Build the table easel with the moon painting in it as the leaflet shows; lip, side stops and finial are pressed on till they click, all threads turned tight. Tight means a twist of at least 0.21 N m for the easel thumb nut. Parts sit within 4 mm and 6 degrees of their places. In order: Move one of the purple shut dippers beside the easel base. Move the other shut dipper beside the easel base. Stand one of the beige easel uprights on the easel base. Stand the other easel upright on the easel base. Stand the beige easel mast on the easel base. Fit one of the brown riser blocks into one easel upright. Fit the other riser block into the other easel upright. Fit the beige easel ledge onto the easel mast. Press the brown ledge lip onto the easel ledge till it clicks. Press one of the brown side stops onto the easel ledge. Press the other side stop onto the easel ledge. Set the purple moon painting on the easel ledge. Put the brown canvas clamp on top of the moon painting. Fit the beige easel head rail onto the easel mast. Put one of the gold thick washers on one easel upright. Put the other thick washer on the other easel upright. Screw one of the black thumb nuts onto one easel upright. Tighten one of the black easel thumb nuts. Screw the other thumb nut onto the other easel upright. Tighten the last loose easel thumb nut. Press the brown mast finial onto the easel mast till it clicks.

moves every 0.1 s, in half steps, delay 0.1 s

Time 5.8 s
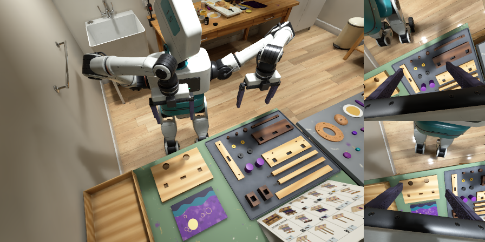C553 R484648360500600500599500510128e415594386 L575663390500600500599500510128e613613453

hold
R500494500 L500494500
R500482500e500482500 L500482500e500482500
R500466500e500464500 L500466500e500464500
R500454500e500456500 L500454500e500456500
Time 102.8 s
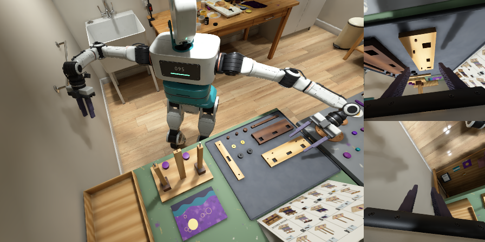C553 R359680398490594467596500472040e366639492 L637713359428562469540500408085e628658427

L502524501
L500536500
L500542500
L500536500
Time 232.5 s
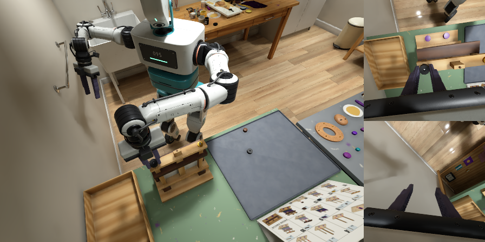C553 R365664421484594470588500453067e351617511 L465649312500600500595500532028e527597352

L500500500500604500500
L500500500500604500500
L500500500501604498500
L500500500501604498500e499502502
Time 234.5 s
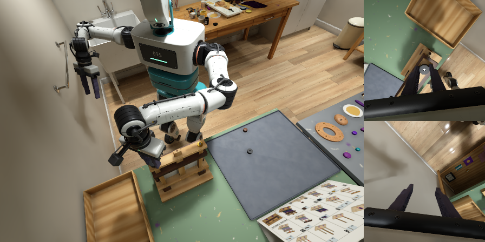C553 R365664421484594470588500453067e351617510 L465649312500600500418500557028e527601351

L500502500500534500510
L500502500501512498508
hold
L500500500500500500500
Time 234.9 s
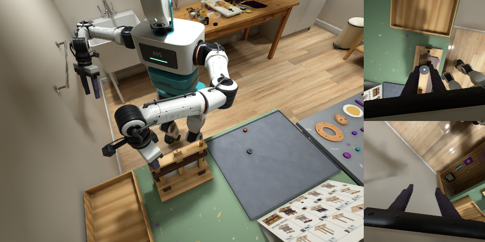C553 R365664421484594470588500453067e351617511 L465649313501600500434500575038e526601351

L500498500500492500500
L500498500500456500500
L498500499500418500500
L500500500500400500500
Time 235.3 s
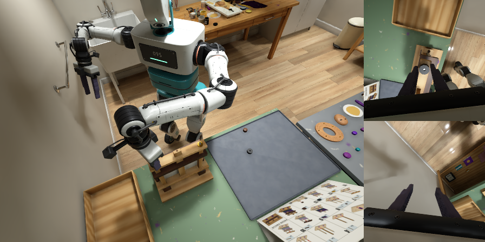C553 R365664421484594470588500453067e351617511 L465649313500600500419500558036e526602351

L500500500500396500500e502494501
L500500500498396499500
L501500498498396499500
L500500500499396502500
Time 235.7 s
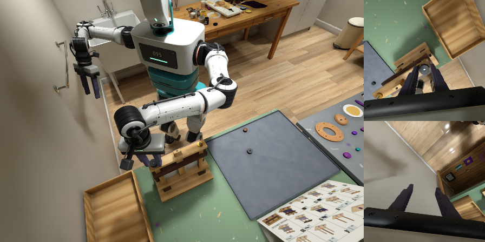C553 R365664421484594470588500453067e351617511 L465649313501600500401501483036e526601351

L500500500499396502500e504494501
L500500500500398500500
L500498500500398500500
L500500500500396500500e497492500
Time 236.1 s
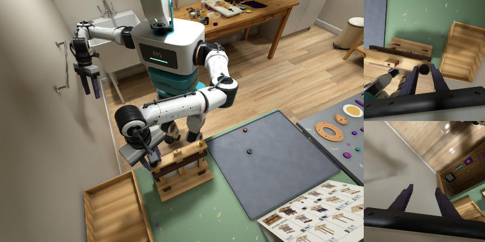C553 R365664421484594470588500453067e351617511 L465649312500600500443500418036e527600351

L500502500500396500500
L500500500500396500500
L500500500500396500500
L500500500500398500500e499490502
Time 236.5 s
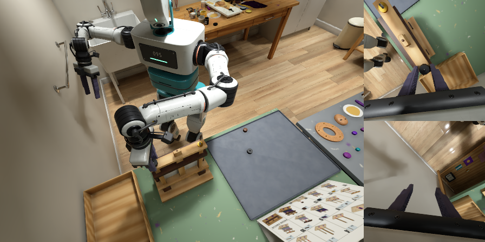C553 R365664421484594470588500453067e351617511 L465649312500600500519500402036e527600351

L500500500500398500500
L500498500500396500500
L500500500500396500500
L500502500500396500500e502494501
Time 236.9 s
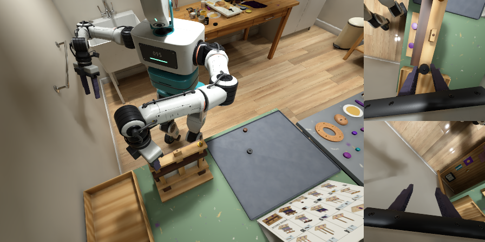C553 R365664421484594470588500453067e351617511 L465649312500600500583500445036e527599351

L500502500500396500500
L500498500500398500500
L499500502500398500500
L500500500500396500500e502490504
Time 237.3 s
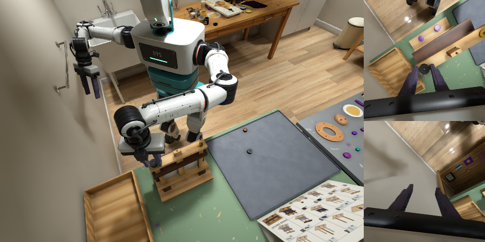C553 R365664421484594470588500453067e351617511 L465649312501600500598499520036e527598351

L500500500499396502500
L500498500499396502500
L502500501500396500500
L500500500500396500500e500492503
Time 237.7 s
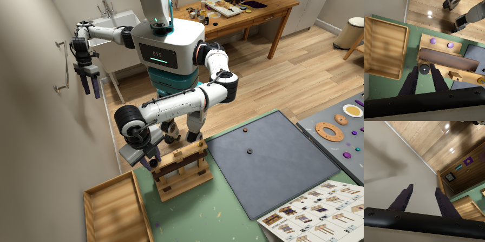C553 R365664421484594470588500453067e351617511 L465649312500600500554500584036e527596352

L500500500500402500500
L500500500500430500500
L500500500500462500500
L500500500500484500500
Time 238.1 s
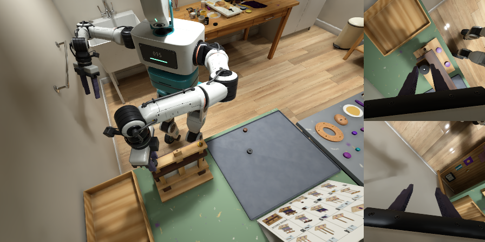C553 R365664421484594470588500453067e351617511 L465649312500600500495500600036e527595352

hold
hold
L500500500500500500485
hold
hold
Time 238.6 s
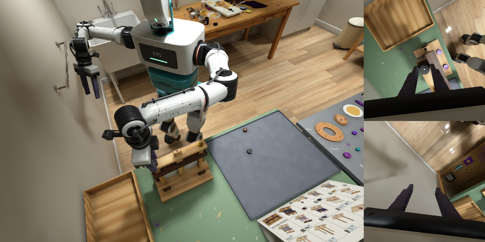C553 R365664421484594470588500453067e351617511 L465649312500600500491500600036e527595352

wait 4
L500500500500500500490
hold
hold
L500500500500544500500
L500500500500590500500e503504500
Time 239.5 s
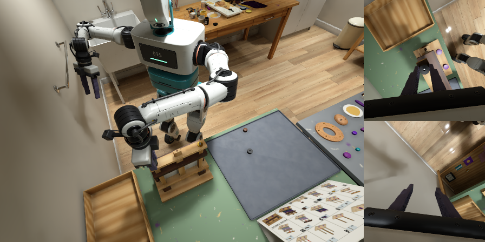C553 R365664421484594470588500453067e351617511 L465649312500600500495500600029e527596352

L500500500500604500500
L500500500500604500500
L500500500500604500500e503502500
L500500500500604500500
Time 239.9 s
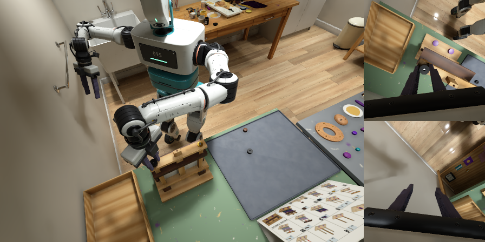C553 R365664421484594470588500453067e351617511 L465649312500600500568500574029e527597352

L500500500500604500500
L500500500501604498500
L500500500501604498500e497502500
L500500500501604498500
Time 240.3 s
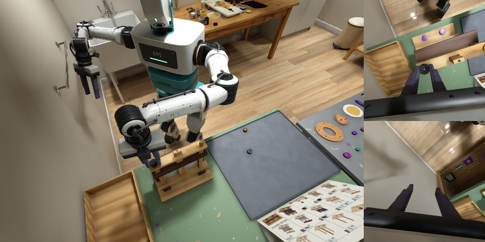C553 R365664421484594470588500453067e351617511 L465649312500600499599500513029e527598351

L500500500501604498500
L500502500501604498500e497500500
L502502501501604498500
L502502501501604498500
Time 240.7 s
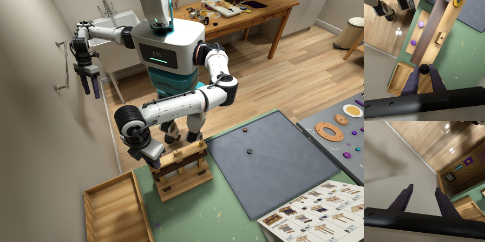C553 R365664421484594470588500453067e351617511 L465649312500600500579500438029e527598351

L500502500501604498500
L500502500501604498500
L500502500500604500500e498500499
L502502501500604500500
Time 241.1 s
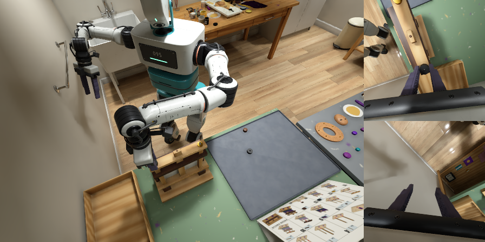C553 R365664421484594470588500453067e351617511 L465649312500600500511500401029e527600351

L502502501500606500500
L500502500501606498500
L500502500501604498500e497500500
L500502500501604498500
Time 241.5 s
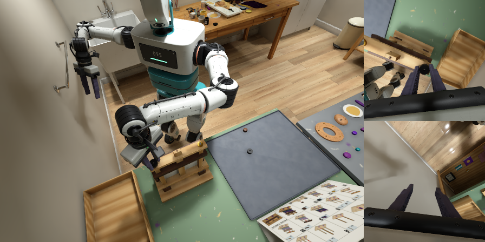C553 R365664421484594470588500453067e351617511 L465649312500600499436500423029e527601351

L500502500501604498500
L500502500501604498500
L500502500501604498500e499496502
L500502500501604498500
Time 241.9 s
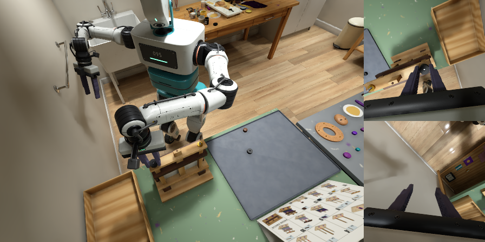C553 R365664421484594470588500453067e351617511 L465649312500600500400500502029e527601351

L500502500501604498500
L500502500501598498500
L500502500500568500500
L500502500500534500510
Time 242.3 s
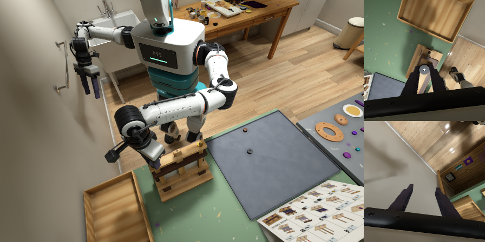C553 R365664421484594470588500453067e351617511 L465649312500600500427500569029e527602350

L500502500500514500508
hold
hold
L501500498500492500500
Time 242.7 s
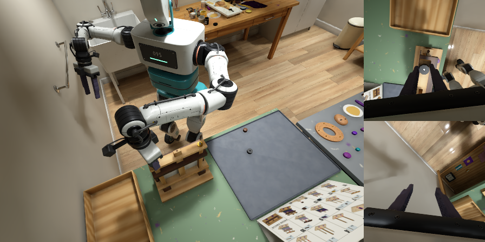C553 R365664421484594470588500453067e351617511 L465650313500600500435500576039e527602350

L501498498500456500500e503492503
L500498500500416500500
L499500502500400500500
L500500500500396500500
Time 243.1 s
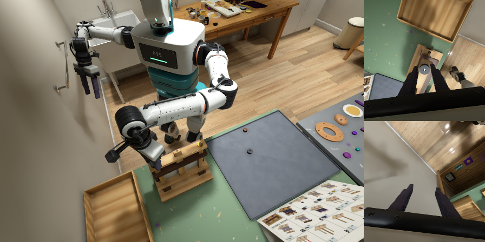C553 R365664421484594470588500453067e351617511 L465650312500600500409500542037e527602350

L500500500500396500500e502496501
L500500500500396500500
L500498500498396499500
L500500500500398500500e502494501
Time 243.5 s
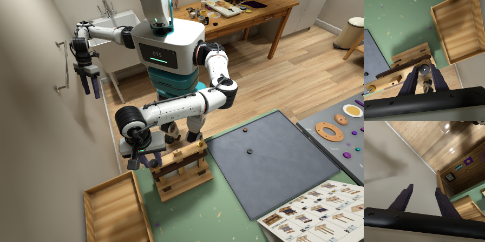C553 R365664421484594470588500453067e351617511 L465650312500600500407500464037e527601351

L500500500500398500500
L500500500500396500500
L499500502500396500500e499494502
L500500500500396500500
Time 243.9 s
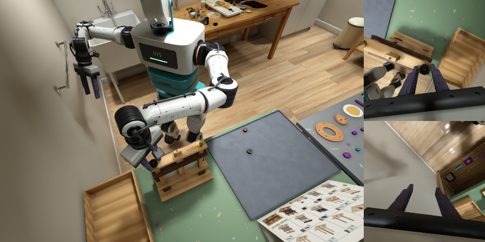C553 R365664421484594470588500453067e351617511 L465650313500600500460500408037e527600351

L500500500500396500500
L500500500500398500500
L500500500500398500500e502492501
L500500500500396500500
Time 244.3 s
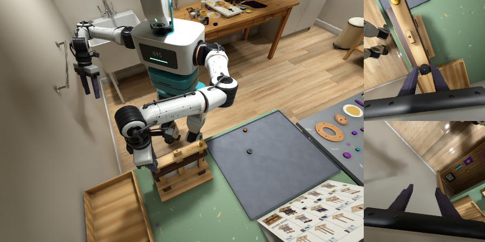C553 R365664421484594470588500453067e351617510 L465650312500600500537500407037e527599351

L500500500500396500500
L500500500500396500500
L500500500500396500500e500492503
L500500500500398500500
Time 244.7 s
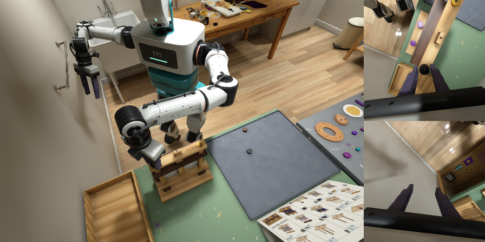C553 R365664421484594470588500453067e351617511 L465650312500600500592500462037e527598351

L500500500500398500500
L500500500500396500500e503494503
L500500500500396500500
L500500500500396500500
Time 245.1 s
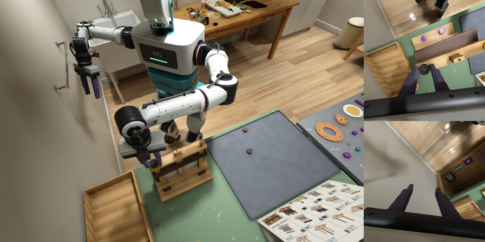C553 R365664421484594470588500453067e351617511 L465650312500600500592500539037e527597352

L500500500500396500500e499492502
L500500500500398500500
L500500500499398502500
L500500500498402499500
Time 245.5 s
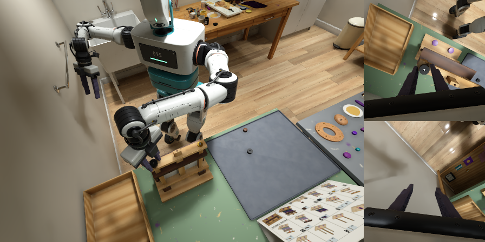C553 R365664421484594470588500453067e351617511 L465650313500600500538500593037e527596352

L500500500500428500500
L500500500500460500500e505494504
L500500500500484500500
L500498500500496500500
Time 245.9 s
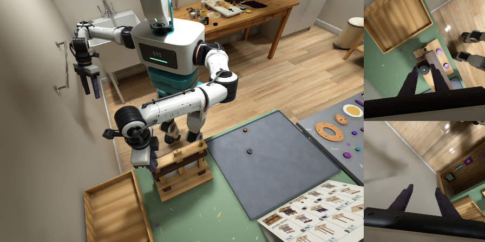C553 R365664421484594470588500453067e351617511 L465650312501600500492500600037e527595352

L500500500
L500500500500500500485
hold
hold
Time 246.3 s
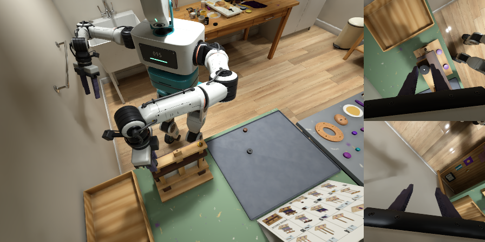C553 R365664421484594470588500453067e351617511 L465650312500600500491500600037e527595352

hold
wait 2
L500500500500544500490
L500500500500590500500
L500500500500604500500e501504498
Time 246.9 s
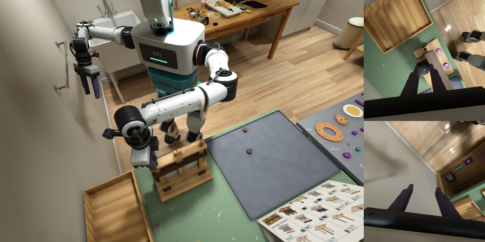C553 R365664421484594470588500453067e351617511 L465650312501600500505500600029e527596352

L500502500500604500500
L500502500500604500500
L500502500500604500500e501504498
L500502500503604500500
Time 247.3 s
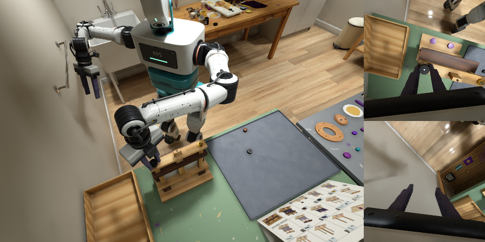C553 R365664421484594470588500453067e351617511 L465650313500600499575500566029e527597352

L500502500503604500500
L500502500500604500500e501506498
L500502500500604500500
L500502500501604498500
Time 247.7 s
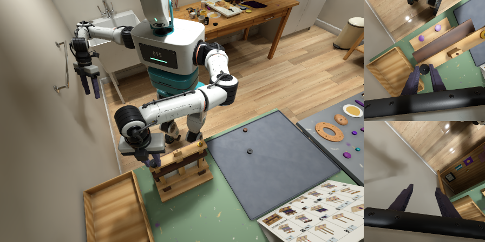C553 R365664421484594470588500453067e351617511 L465650312500600500598500483029e527599351

L500502500501604498500e497500500
L500502500500604500500
L502502501500604500500
L500502500501604498500
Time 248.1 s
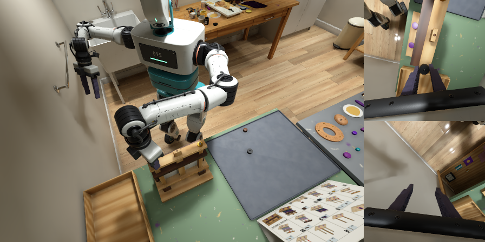C553 R365664421484594470588500453067e351617511 L465650312500600499557499418029e527600351

L500502500501604498500e497500500
L500502500501604498500
L502502501501604498500
L500502500501604498500
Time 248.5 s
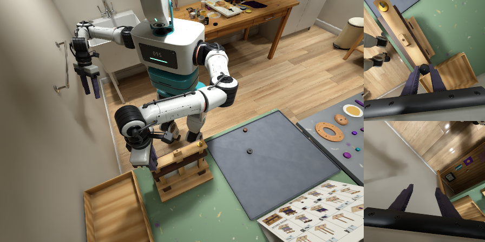C553 R365664421484594470588500453067e351617511 L465650312500600499490500400029e527600351

L500502500501604498500e497500500
L502502501501604498500
L503502500501604498500
L501502498501604498500
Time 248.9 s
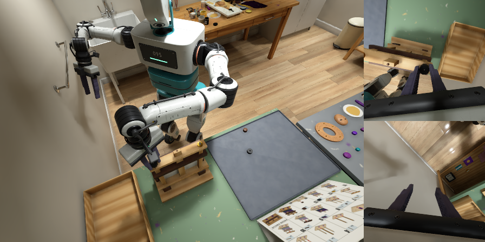C553 R365664421484594470588500453067e351617511 L465650313500600500416500445029e527601351

L500502500501604498500e497500500
L500502500501604498500
L502502501501604498500
L502502501501604498500
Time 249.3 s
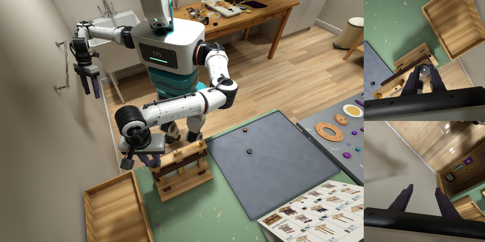C553 R365664421484594470588500453067e351617511 L465650312500600500402500522029e527602350

L500502500500600500500e500498500
L500502500500568500500
L501502498500534500510
L501502498500514500508
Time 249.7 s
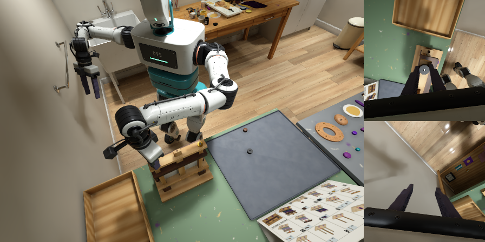C553 R365664421484594470588500453067e351617511 L465650313500600500432500574029e527602350

hold
L500502500
hold
hold
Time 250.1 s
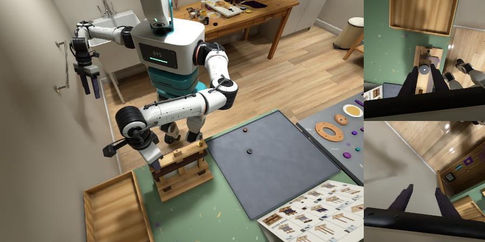C553 R365664421484594470588500453067e351617511 L465650312500600500435500576037e527602350

L500498500500492500500
L500498500500456500500
L498500499500416500500
L500500500500400500500e497492500
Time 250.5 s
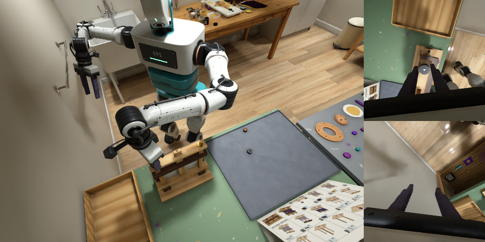C553 R365664421484594470588500453067e351617511 L465650312500600500419500559037e527602350

L500500500500396500500
L500498500500396500500
L500500500500396500500
L500500500498396499500e499494502
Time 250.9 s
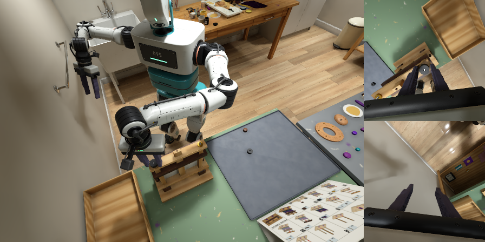C553 R365664421484594470588500453067e351617511 L465650312500600500401500484037e527602350

L500500500498398499500
L499498502500398500500
L500500500500396500500e502498501
L500502500500396500500
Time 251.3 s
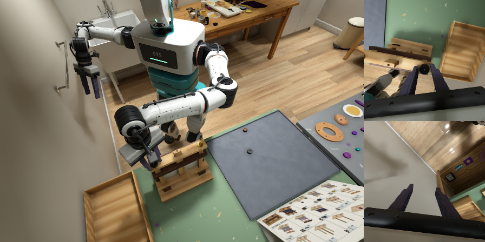C553 R365664421484594470588500453067e351617510 L465650313500600500442500418037e527601351

L500500500500396500500e503494503
L500500500500396500500
L500498500500398500500
L500500500500398500500e503496503
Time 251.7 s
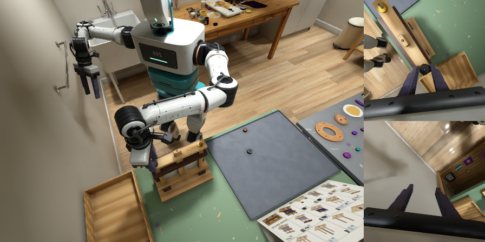C553 R365664421484594470588500453067e351617511 L465650312500600500518500402037e527600351

L500500500500396500500
L500500500500396500500
L500500500500396500500e503496503
L500500500500396500500
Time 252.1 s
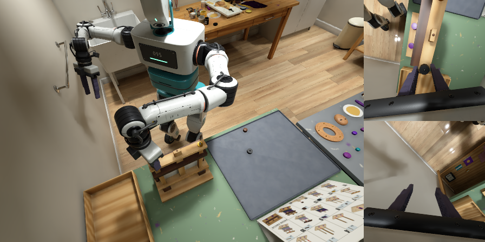C553 R365664421484594470588500453067e351617511 L465650312501600500583500444037e527599351

L500498500500398500500
L500500500500398500500e499492502
L500502500500396500500
L500500500499396502500
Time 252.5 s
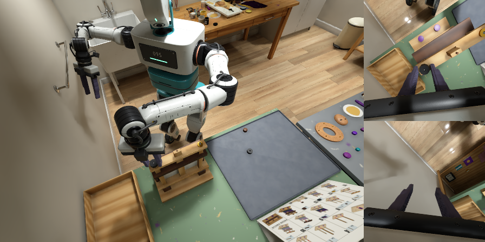C553 R365664421484594470588500453067e351617511 L465650312501600500598499519037e527598351

L500500500500396500500e503492503
L500498500500396500500
L500498500500398500500
L500500500500398500500
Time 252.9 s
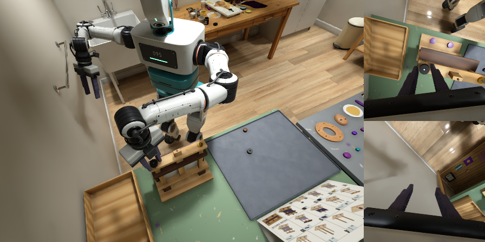C553 R365664421484594470588500453067e351617511 L465650312500600500555500584037e527597352

L500500500500402500500e500492503
L500500500500430500500
L500500500498460499500
L500500500500482500500
